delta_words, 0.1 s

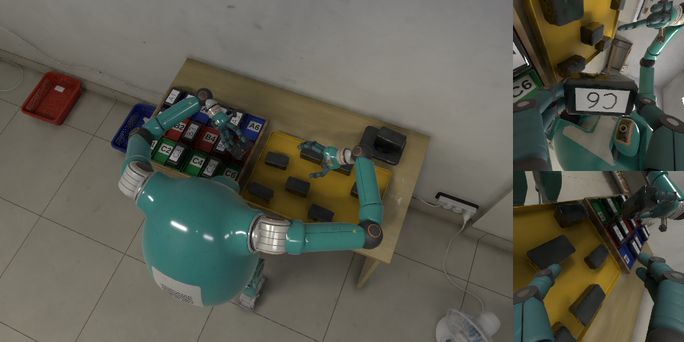R 97 1586 782, -79 58 21, -31 -66 68, 111, tips 0 -64 145, 12 64 147, -12 64 146. L -173 1569 853, 57 34 -75, 42 -90 -9, 93, tips 0 58 146, 12 -52 147, -12 -52 146. Base. Camera 1753, -6 90 42, 100 6 0

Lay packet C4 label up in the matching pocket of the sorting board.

R right 60 down 18 near 24 tipnear 1 ccw 5 tipright 15 open 1t500500500i500500500m500501500 L left 11 down 9 near 11 tipaway 13 cw 11 close 15t500486501i500512500m500513500 B500500500
